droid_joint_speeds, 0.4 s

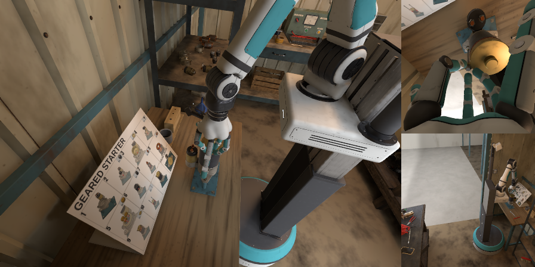R joints -38 22 130 1 28 -163, 365 245 1023, -1 0 -100, -94 -35 1, 19, tips 0 -17 146, 113 -36 129, 11 14 147, -11 15 146, -112 -37 129. Torso joints 832. Camera 325 665 1498, 14 -70 -70, -96 -27 8

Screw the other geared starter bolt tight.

[-0.01, 0.01, 0.01, -0.04, -0.02, 0.01, 0.90, 0.000, 0.006, 0.000, 0.000, 0.000, 0.000, -0.004, -0.004, 0.000, 0.005, -0.005, 0.000, 0.000, 0.000, 0.000, 0.000]
